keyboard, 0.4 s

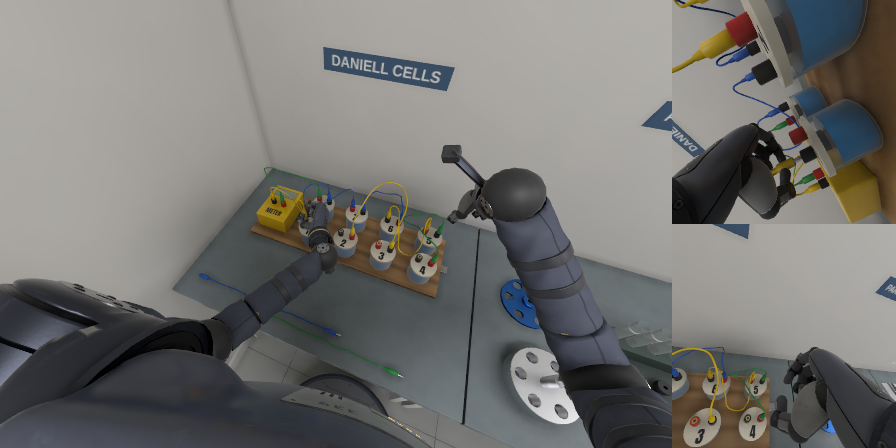R 270 436 357, -18 97 19, 72 0 69, 9, tips 18 30 107, 18 64 108, 6 44 74, -10 40 66, -21 39 60. L -107 624 518, -75 23 62, -63 1 -77, 2, tips 18 -34 106, 19 -58 108, 7 -45 63, -10 -43 57, -22 -42 51. Base. Camera 753, 0 80 60, 100 0 0

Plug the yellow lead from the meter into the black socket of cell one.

R> x1 L> f4 s1 x2 thumb 0 -6 -3 index 0 4 -3 ring 0 -1 -1
